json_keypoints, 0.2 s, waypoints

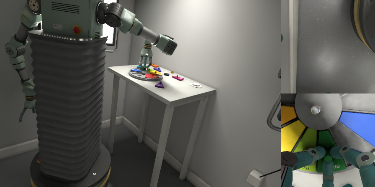R 427 -369 900, 1 0 -100, 35 94 0, 11, tips 0 -14 146, 11 6 146, -12 7 146. L 106 388 456, 0 0 -100, 0 -100 0, 142, tips 0 82 147, 71 -41 147, -71 -41 147. Base. Camera -1027 -555 1288, 92 12 -38, 18 -97 13
{"right": {"points": [425.9, -368.3, 1019.9, 421.1, -383.4, 900.0, 432.0, -353.9, 899.9], "thumb": [0.0, -13.8, 145.8], "index": [11.4, 6.3, 146.0], "middle": [-12.4, 7.1, 145.9]}, "left": {"points": [105.9, 387.9, 575.8, 106.3, 306.6, 455.9, 106.0, 468.7, 455.6], "thumb": [0.0, 82.0, 146.6], "index": [71.1, -41.0, 146.5], "middle": [-71.1, -41.0, 146.5]}, "base": [0.0, 0.0, 0.000]}

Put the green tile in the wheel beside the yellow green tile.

{"right": {"points": [428.7, -367.3, 1032.6, 423.1, -384.6, 912.6, 435.7, -350.6, 912.6], "thumb": [0.0, -15.1, 145.8], "index": [13.9, 8.0, 145.2], "middle": [-14.9, 7.8, 145.0]}, "left": {"points": [105.8, 387.8, 575.9, 106.2, 306.5, 456.1, 105.9, 468.6, 455.7]}}
